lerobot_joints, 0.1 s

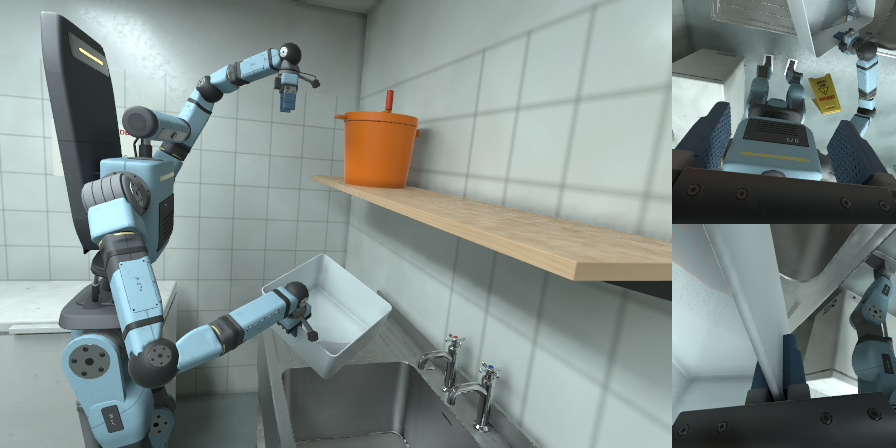R joints 22 38 -32 105 65 -78 91, 539 -227 1078, 11 51 -85, -80 -47 -38, 4. L joints 155 6 -124 66 -25 103 -133, 511 39 1777, 0 0 -100, 0 -100 0, 94. Torso joints 554. Camera 337 -1366 1620, 26 95 -17, 97 -25 8
{"right_j1.pos": 21.6, "right_j2.pos": 37.5, "right_j3.pos": -32.3, "right_j4.pos": 105.1, "right_j5.pos": 64.7, "right_j6.pos": -78.3, "right_j7.pos": 90.6, "right_grip.pos": 4, "left_j1.pos": 154.7, "left_j2.pos": 6.3, "left_j3.pos": -123.8, "left_j4.pos": 66.1, "left_j5.pos": -24.9, "left_j6.pos": 102.8, "left_j7.pos": -133.2, "left_grip.pos": 100, "t1.pos": 553.9}

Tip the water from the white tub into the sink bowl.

{"right_j1.pos": 20.7, "right_j2.pos": 37.9, "right_j3.pos": -31.6, "right_j4.pos": 106.1, "right_j5.pos": 64.4, "right_j6.pos": -76.5, "right_j7.pos": 89.7, "right_grip.pos": 0, "left_j1.pos": 154.9, "left_j2.pos": 6.5, "left_j3.pos": -123.8, "left_j4.pos": 66.4, "left_j5.pos": -24.8, "left_j6.pos": 102.7, "left_j7.pos": -133.1, "left_grip.pos": 100, "t1.pos": 554.2}
